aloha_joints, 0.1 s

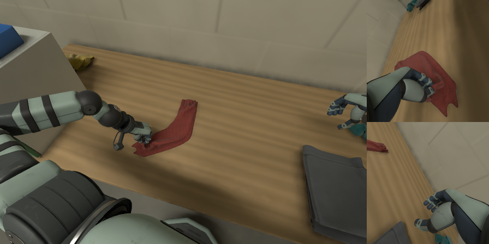R joints 147 29 16 97 12 -20 -45, 575 -235 252, -1 -1 -100, 90 43 -1, 36, tips 13 15 104, 18 63 106, 3 63 105, -11 64 102. L joints 153 89 11 127 51 7 -97, 350 324 46, -14 12 -98, -76 62 19, 0, tips 13 -38 103, 19 -48 106, 4 -47 104, -11 -43 103. Torso joints 729. Base. Head 26 54. Camera 119 33 651, 52 25 -82, 43 -90 0
[2.669, 1.562, 0.200, 2.213, 0.883, 0.122, -1.696, 0.00, 0.013, -0.038, 0.103, 0.019, -0.048, 0.106, 0.004, -0.047, 0.104, -0.011, -0.043, 0.103, 2.562, 0.504, 0.277, 1.687, 0.216, -0.358, -0.782, 0.44, 0.013, 0.015, 0.104, 0.018, 0.063, 0.106, 0.003, 0.063, 0.105, -0.011, 0.064, 0.102, 0.729, 0.000, 0.000, 0.000, 0.450, 0.951]

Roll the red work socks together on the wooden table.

[2.513, 1.253, 0.226, 2.209, 0.706, 0.068, -1.520, 0.00, 0.018, -0.068, 0.083, 0.016, -0.026, 0.095, 0.004, -0.038, 0.100, -0.011, -0.042, 0.103, 2.562, 0.505, 0.277, 1.688, 0.216, -0.357, -0.782, 0.44, 0.013, 0.015, 0.104, 0.018, 0.063, 0.105, 0.003, 0.063, 0.105, -0.010, 0.064, 0.102, 0.729, 0.000, 0.000, 0.000, 0.449, 0.950]
